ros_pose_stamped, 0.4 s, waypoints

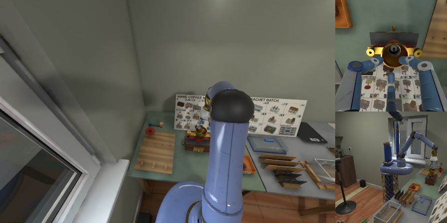R 521 -86 210, 0 0 -100, 57 82 -1, 42, tips 0 -29 147, 25 14 147, -25 15 147. Base. Head 0 42. Camera 24 151 783, 74 0 -67, 0 -100 0
pose: {position: {x: 0.5207, y: -0.0862, z: 0.2096}, orientation: {x: -0.297, y: -0.955, z: 0.002, w: 0.002}}
gripper: {position: 0.0418}
thumb: {thumb_x: 0.0000, thumb_y: -0.0286, thumb_z: 0.1469}
index: {index_x: 0.0249, index_y: 0.0143, index_z: 0.1467}
middle: {middle_x: -0.0253, middle_y: 0.0151, middle_z: 0.1467}
base: {forward: 0.0000, left: 0.0000, turn_left: 0.000}
head: {pan: 0.000, tilt: 0.731}

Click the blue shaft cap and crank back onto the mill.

pose: {position: {x: 0.5547, y: 0.0752, z: 0.2105}, orientation: {x: -0.410, y: -0.912, z: 0.000, w: 0.004}}
gripper: {position: 0.0424}
index: {index_x: 0.0254, index_y: 0.0141, index_z: 0.1471}
middle: {middle_x: -0.0252, middle_y: 0.0150, middle_z: 0.1468}
head: {pan: -0.001, tilt: 0.730}
